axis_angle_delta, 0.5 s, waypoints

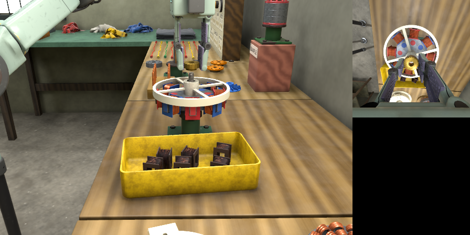R 658 122 187, 0 0 -100, 97 26 0, 34. Base. Camera 708 -534 328, -12 92 -38, 99 12 -1

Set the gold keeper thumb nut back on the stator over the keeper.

position: 0.0 0.0 -1.3; rotation: -0.27 -0.57 0.78 0.1; gripper: 2.4
base: 0.0 0.0 0.0
